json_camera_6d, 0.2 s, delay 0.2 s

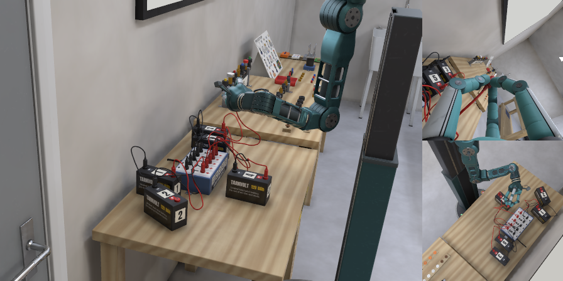R 93 -192 1754, -3 -44 90, 92 -37 -15, 5, tips 0 -15 151, 3 2 149, -12 7 151. Base. Camera 888, 6 -92 -39
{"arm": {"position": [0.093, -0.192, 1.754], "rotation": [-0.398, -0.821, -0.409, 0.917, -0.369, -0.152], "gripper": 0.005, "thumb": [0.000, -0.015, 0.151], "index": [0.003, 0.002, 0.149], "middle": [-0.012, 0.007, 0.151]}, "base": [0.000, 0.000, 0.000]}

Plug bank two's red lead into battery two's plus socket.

{"arm": {"position": [0.029, -0.179, 1.677], "rotation": [-0.341, -0.765, -0.547, 0.889, -0.452, 0.079], "gripper": 0.000, "thumb": [-0.001, -0.005, 0.146], "index": [0.001, -0.001, 0.147], "middle": [-0.002, -0.004, 0.144]}, "base": [0.000, 0.000, 0.000]}
